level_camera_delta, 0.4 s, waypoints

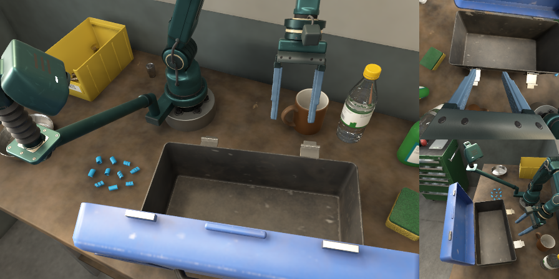R 123 477 443, -10 87 -49, -98 0 20, 58. Camera 687, -6 77 63, 100 8 0

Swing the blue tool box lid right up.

R558578537501500499500
